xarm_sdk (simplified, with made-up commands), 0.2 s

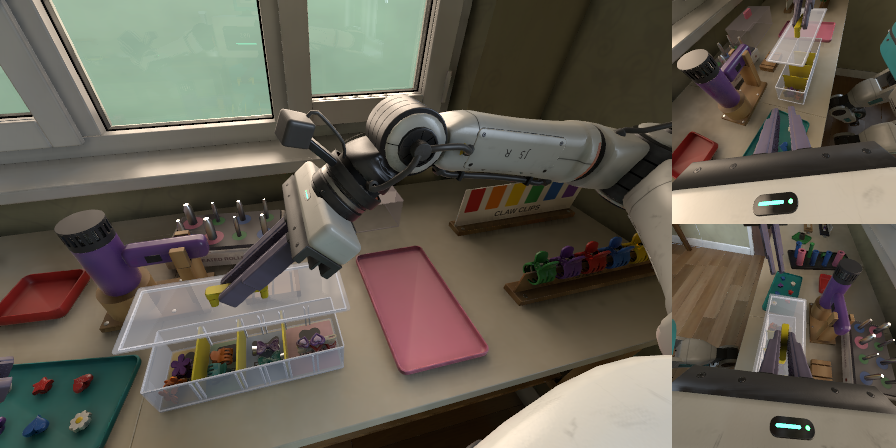R 399 -48 168, 22 71 -67, 95 -30 0, 13. L 433 197 135, 11 -76 -65, -99 -14 0, 16. Base. Head -30 38. Camera 145 -43 443, 68 -39 -62, -50 -87 0
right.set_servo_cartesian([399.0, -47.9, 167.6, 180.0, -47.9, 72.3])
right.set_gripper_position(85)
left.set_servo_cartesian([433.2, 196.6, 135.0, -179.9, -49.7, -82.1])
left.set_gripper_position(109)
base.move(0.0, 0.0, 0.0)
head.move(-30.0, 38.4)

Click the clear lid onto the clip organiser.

right.set_servo_cartesian([397.1, -43.4, 139.5, 179.7, -48.3, 73.7])
right.set_gripper_position(0)
left.set_servo_cartesian([433.2, 196.6, 135.1, -180.0, -49.7, -82.1])
